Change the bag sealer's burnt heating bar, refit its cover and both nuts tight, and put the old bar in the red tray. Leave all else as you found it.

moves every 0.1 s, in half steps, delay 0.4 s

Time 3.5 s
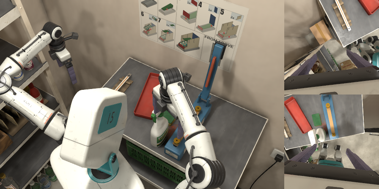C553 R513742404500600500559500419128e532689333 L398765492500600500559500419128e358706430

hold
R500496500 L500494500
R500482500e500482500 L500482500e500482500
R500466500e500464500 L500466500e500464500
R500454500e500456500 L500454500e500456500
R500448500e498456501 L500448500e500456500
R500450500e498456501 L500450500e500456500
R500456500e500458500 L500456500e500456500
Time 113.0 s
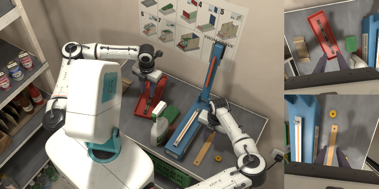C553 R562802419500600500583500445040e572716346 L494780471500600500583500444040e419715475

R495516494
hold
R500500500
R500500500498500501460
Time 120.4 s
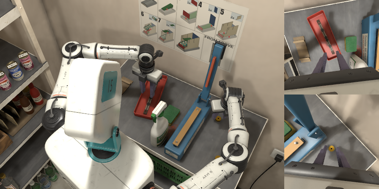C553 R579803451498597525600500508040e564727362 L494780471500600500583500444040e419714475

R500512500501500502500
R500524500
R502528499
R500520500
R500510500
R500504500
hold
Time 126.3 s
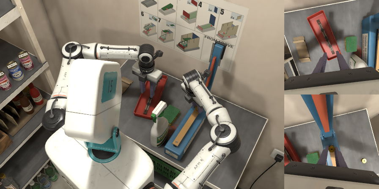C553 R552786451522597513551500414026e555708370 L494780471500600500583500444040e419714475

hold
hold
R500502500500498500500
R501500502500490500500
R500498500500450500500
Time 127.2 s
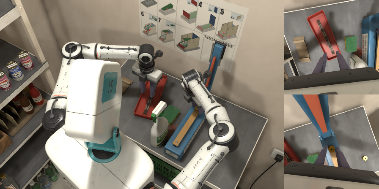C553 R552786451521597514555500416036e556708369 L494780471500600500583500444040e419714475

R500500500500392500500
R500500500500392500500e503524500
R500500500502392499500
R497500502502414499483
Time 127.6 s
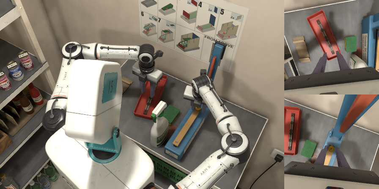C553 R552785451504597525599500483036e564713361 L494780471500600500583500444040e419715475

R500502500500452500500
R500500500499506498500
R500498500500564497500e513480481
R502498499502596499500
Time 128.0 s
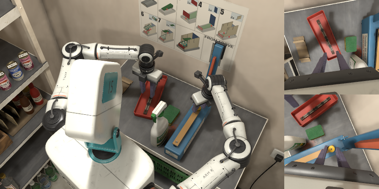C553 R552785451485597521581500559036e563719363 L494780471500600500583500444040e419715475

R503500500500606500500e503470488
R502500499498608501500
R502500499498610501500e480468520
R502500499501612502490
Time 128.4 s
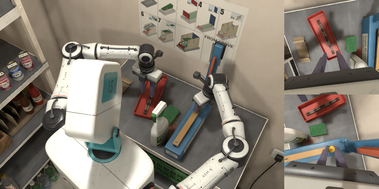C553 R552786451490597523591500542027e565716361 L494780471500600500583500444040e419714475

R502500499501616502500
R502500499501610502510e457486546
R500500500501572502509
R500500500501524502500
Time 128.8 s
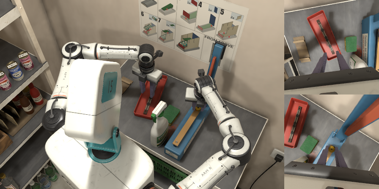C553 R552786451507597524596500472027e562711362 L494780471500600500583500444040e419714475

R500500500501460502500
R500500500500408500500
R500500500500388500500e542514455
R498500501501386502500
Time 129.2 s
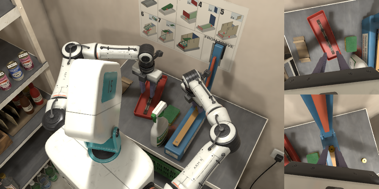C553 R552786451522597513551500414027e554708370 L494780471500600500583500444040e419715475

R497498502501388502500
R498500501500392500500e513526488
R500502500499392498500
R498500501502392499500
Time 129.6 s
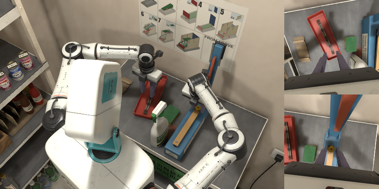C553 R552786451509597523593500463036e563711362 L494780471500600500583500444040e419715475

R497502500502414499483
R499500498500454500500
R500500500500506500500e500490497
R501500502499562498500
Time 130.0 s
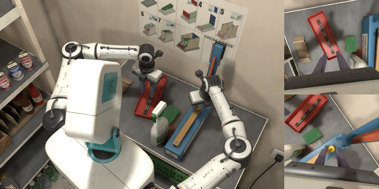C553 R552785451489597522590500543036e564718362 L494780471500600500583500444040e419715475

R503500500499596498500
R503500500500606500500
R502500499500608500500e492466503
R502500499500610500500
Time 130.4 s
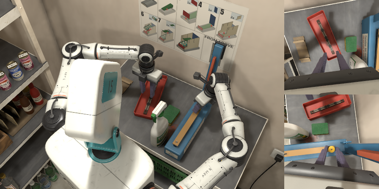C553 R551786451485597520581500558027e564717362 L494780471500600500583500444040e419715475

R502500499500612500500
R502500499500616500500e460478541
R502500499500610500510
R500500500501574502509
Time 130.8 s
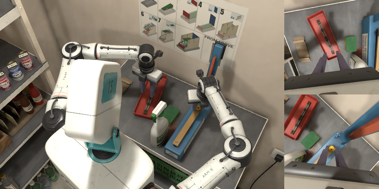C553 R552786451504597525598500482027e562711362 L494780471500600500583500444040e419715475

R500500500501524502500
R500500500500460500500e517500483
R500500500500408500500
R500500500501388502500e545516453
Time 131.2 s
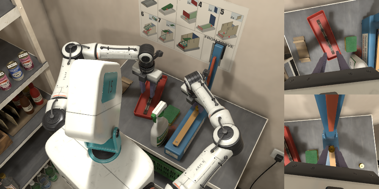C553 R552786451521597514555500416027e555708370 L494780471500600500583500444040e419715475

R498500501501386502500
R497500502500388500500
R498500501499392498500e512526489
R500500500500392500500
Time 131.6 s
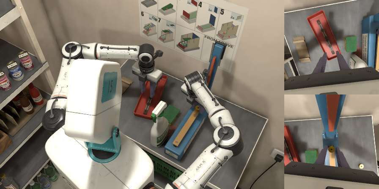C553 R552786451514597521583500444036e561710364 L494780471500600500583500444040e419715475

R500500500500392500500
R499502498502414499483
R497500500502452499500e491502511
R499500498502482499500
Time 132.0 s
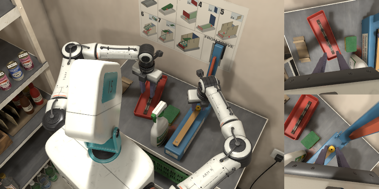C553 R552786452494597524597500524036e564716361 L494780471500600500583500444040e419715475

hold
hold
R500500500
hold
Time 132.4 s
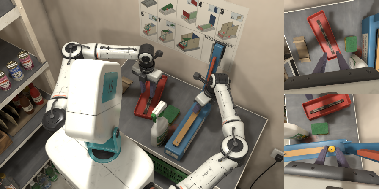C553 R551786451482597518572500569036e563719364 L494780471500600500583500444040e419715475

hold
R500500500500500500490
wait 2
R501500502498546501500
R501500502498590501500
R501500502500606500500
R501500502498608501500e494464499
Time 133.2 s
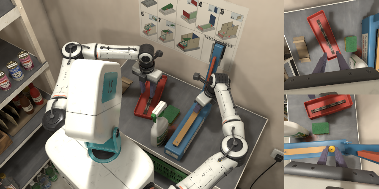C553 R552786451482597519572500569026e563719364 L494780471500600500583500444040e419715475

R501500502498608501500
R501500502500610500500
R501500502500614500500e466476535
R503500500500616503500
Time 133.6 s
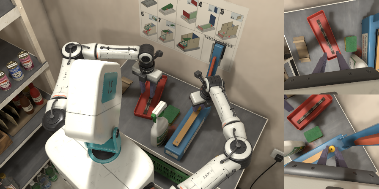C553 R552786451497597525599500513026e564713361 L494780471500600500583500444040e419715475

R501500502501594502510
R501500502500550500500
R501500502501492502500e502494496
R501500502501430502500e529498469
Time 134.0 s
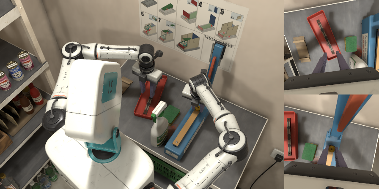C553 R552786451517597519575500434026e557708368 L494780471500600500583500444040e419714475

R500500500500394500500
R499500498500386500500
R498500501500388500500e531528468
R497502502500390500500
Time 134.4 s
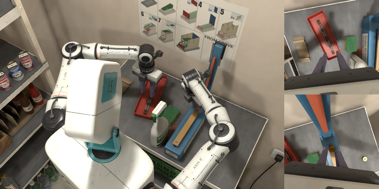C553 R552786451521597514555500416036e555708370 L494780471500600500583500444040e419715475

R498502501500392500500e508526494
R500500500500392500500
R500498500502398499483
R499502498502432499500
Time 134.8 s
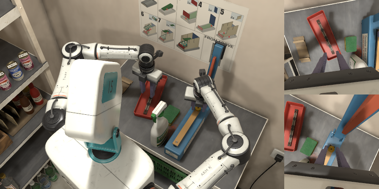C553 R552786452501597525600500494036e564714361 L494780471500600500583500444040e419714475

R497502500500478500500
R501500502502538499500e509486489
R501500502500584500500
R503500500500604500500
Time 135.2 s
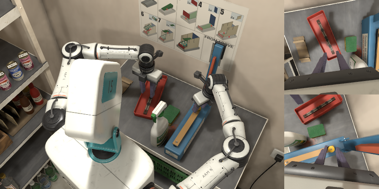C553 R552786452485597520581500559036e563718363 L494780471500600500583500444040e419714475

R503500500500608500490e496464498
R503500500498608501500
R501500502498610501500
R501500502500614500500e464476538
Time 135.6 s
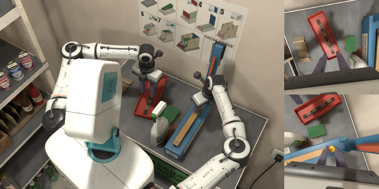C553 R552786451492597524595500533027e565715360 L494780471500600500583500444040e419714475

R503500500501616502500
R500500500501594502510
R500500500500550500509
R501500502501492502500e502494496
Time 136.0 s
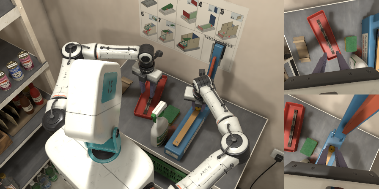C553 R552786451510597523592500462027e561710363 L494780471500600500583500444040e419715475

R501500502501430502500e529498469
R500500500500394500500
R497500500500386500500
R497500500500388500500e531526468
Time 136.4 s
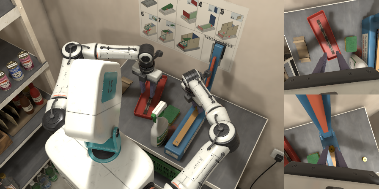C553 R552786451521597513551500414037e555708370 L494780471500600500583500444040e419715475

R498500501500390500500
R498500501500392500500
R500502500500392500500e497526510
R500502500502400499483
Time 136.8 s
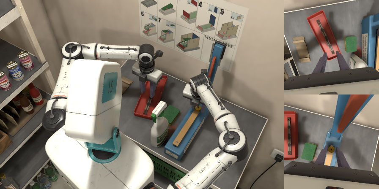C553 R552786451509597523593500463036e562710363 L494780471500600500583500444040e419715475

R497500500502434499500
hold
R500500500500536500500
R503500500500584500500
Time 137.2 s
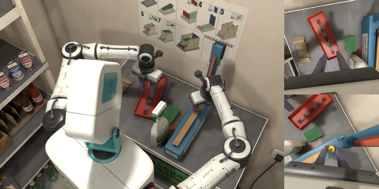C553 R552786452487597521586501552036e563718363 L494780471500600500583500444040e419715475

R503500500500604500500
R503500500500608500500
R503500500498610501500
R502500499498610501490e476472525
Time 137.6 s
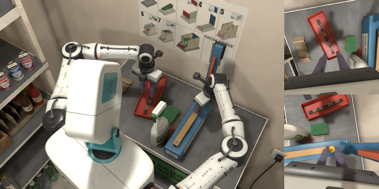C553 R551786451487597522586500550027e564717361 L494780471500600500583500444040e419715475

R502500499500612500500
R502500499501616502500
R500500500501594502510e462490540
R500500500500552500500
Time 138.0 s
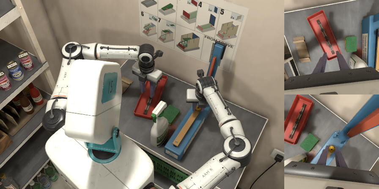C553 R552786452507597524596500472027e562712363 L494780471500600500583500444040e419715475

R500500500501492502500
R498500501501430502500
R498500501500394500500e542510455
R500500500500386500500
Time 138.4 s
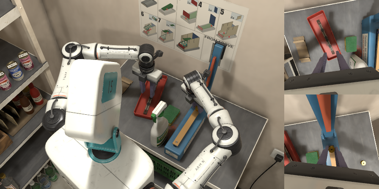C553 R552786451522597513552500414027e554709371 L494780471500600500583500444040e419715475

R500500500500388500500
R498502501500390500500e517524483
R498500501500392500500
R498498501502392499500
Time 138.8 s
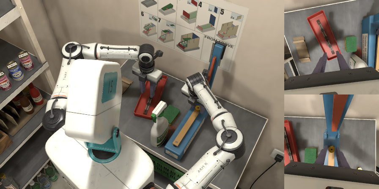C553 R552786452512597522588500453037e562712363 L494780471500600500583500444040e419714475

R499500498502398499482
R499502498500432500500
R498500501500470500500
R500500500
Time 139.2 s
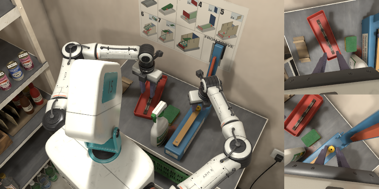C553 R552786452491597524594501534037e564718361 L494780471500600500583500444040e419715475

R500500500500498497500
hold
hold
hold
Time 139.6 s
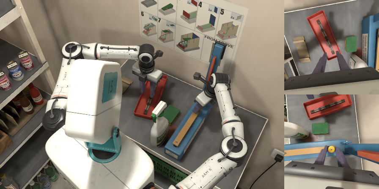C553 R551786451482597518572501569027e562721364 L494780471500600500583500444040e419715475

hold
R503500500500546500500e511484485
R503500500500592500500
R503500500500606500500
R503500500500606500500e498468497
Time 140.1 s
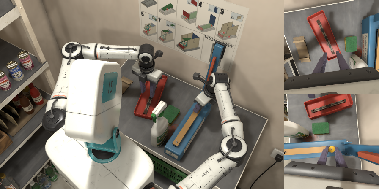C553 R551786451482597518572500570027e562721364 L494780471500600500583500444040e419715475

R503500500500608500500
R503500500500612500500
R503500500500614500500e467478536
R503500500501616502500
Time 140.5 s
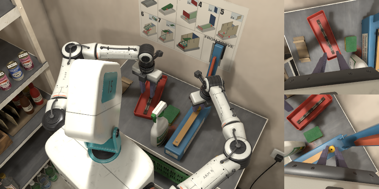C553 R552786451497597525599500513027e564715361 L494780471500600500583500444040e419715475

R502500499501594502510e464488536
R500500500500550500500
R501500502500492500500
R501500502501430502500
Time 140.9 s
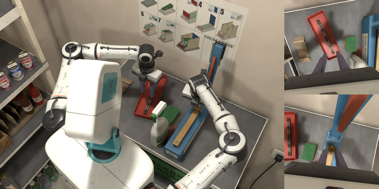C553 R552786451517597519575500434027e557710368 L494780471500600500583500444040e419714475

R501500502503394500500e545508453
R497502500502386499500
R496500501500388500500
R497500500500390500500
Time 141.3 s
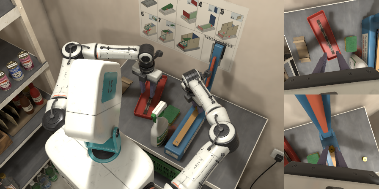C553 R552786451521597513555500416027e555709370 L494780471500600500583500444040e419715475

R500500500500392500500e508526494
R500500500500392500500
R497500500502398499482
R499502498502432499500
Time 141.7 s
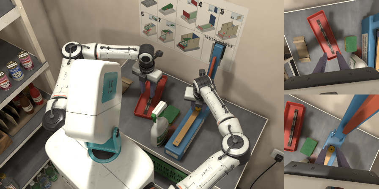C553 R552786452501597525600500493037e564715360 L494780471500600500583500444040e419714475

R498500501500478500500
R501500502499536498500e504484492
R501500502499584498500
R503500500502604499500
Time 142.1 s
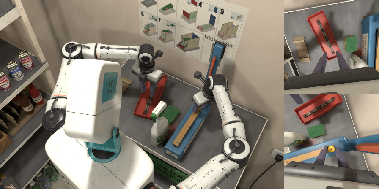C553 R552786451483597520577500564037e563720363 L494780471500600500583500444040e419714475

R503500500500606500500
R503500500500608500500e487468512
R503500500500612500500
R503500500498614501500e464474538
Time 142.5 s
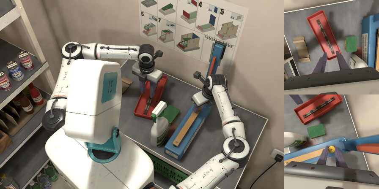C553 R552786451492597524595500532027e565716360 L494780471500600500583500444040e419715475

R503500500498616501500
R503500500500594500510
R501500502502552499509
R501500502503492500500
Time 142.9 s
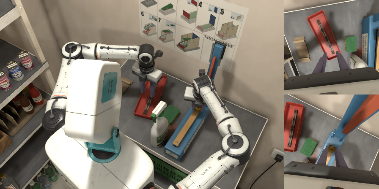C553 R552786451512597522588500452027e560710365 L494780471500600500583500444040e419715475

R501500502501430502500e531500468
R499502498500394500500
R497500500502386499500
R498500501500388500500e528522470
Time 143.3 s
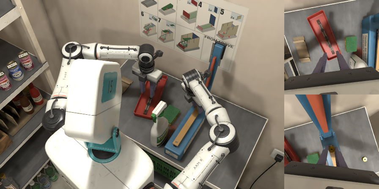C553 R552786452522597513551500414037e555710370 L494780471500600500583500444040e419715475

R498500501500390500500
R498500501500392500500
R499502498500392500500
R499500498500398500483e487518519
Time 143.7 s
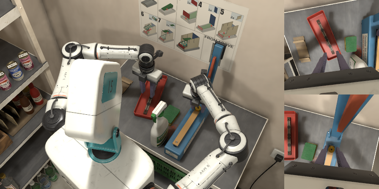C553 R552786451507597524596500473036e563713361 L494780471500600500583500444040e419715475

R500500500502434499500
R498500501502478499500
R500502500499536498500
R503500500499584498500
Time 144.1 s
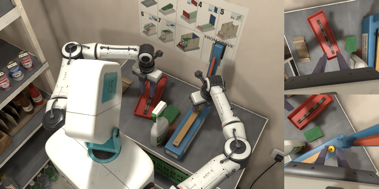C553 R552786452489597523590501543036e564718361 L494780471500600500583500444040e419715475

R504500502500604500500
R503500500500608500500e498466497
R503500500500608500500
R503500500500610500490
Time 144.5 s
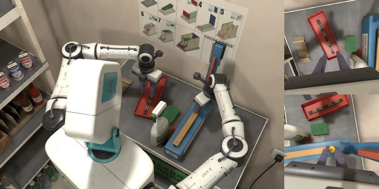C553 R551786452487597521586500551027e564718361 L494780471500600500583500444040e419715475

R503500500500614500500e466474535
R502500499500616500500
R502500499500594500510
R500500500501550502500
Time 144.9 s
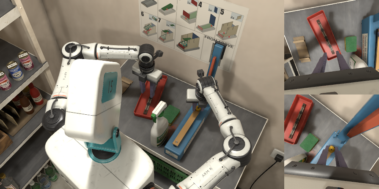C553 R552786452504597525598500482027e563713362 L494780471500600500583500444040e419714475

R501500502501492502500
R500500503500430500500e528500470
R498500501500394500500
R499500498500386500500
